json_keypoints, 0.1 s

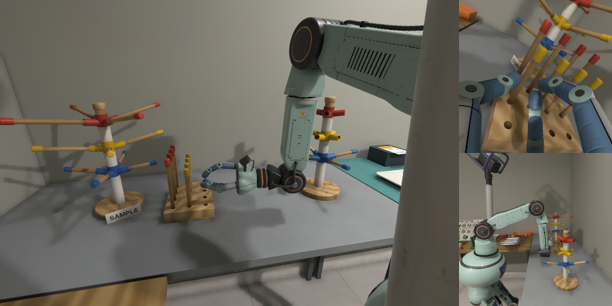R 431 308 123, 20 98 -3, 98 -20 1, 18, tips 0 -29 147, 11 6 147, -9 5 146. Base. Camera -135 334 401, 93 -16 -33, -18 -98 -2
{"arm": {"points": [407.4, 189.9, 126.2, 412.6, 311.3, 122.7, 449.7, 303.8, 123.2], "thumb": [0.0, -28.8, 146.9], "index": [10.6, 5.9, 146.8], "middle": [-8.7, 4.7, 146.5]}, "base": [0.0, 0.0, 0.000]}

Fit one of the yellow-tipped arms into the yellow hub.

{"arm": {"points": [408.5, 196.8, 126.8, 414.4, 318.1, 123.0, 451.1, 310.5, 123.3], "thumb": [0.0, -28.1, 147.1], "index": [10.5, 5.9, 146.7], "middle": [-8.4, 4.7, 146.7]}, "base": [-0.2, 0.1, 0.000]}
